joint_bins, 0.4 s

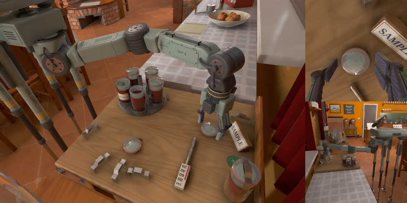R joints -27 101 94 57 -101 -93 89, 884 -24 29, 0 0 -100, 87 -49 0, 76. Torso joints 541. Base. Camera 888 -457 504, -34 67 -66, 91 40 -7

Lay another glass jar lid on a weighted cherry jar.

128 126 128 129 129 129 127 161 128 128 128 128
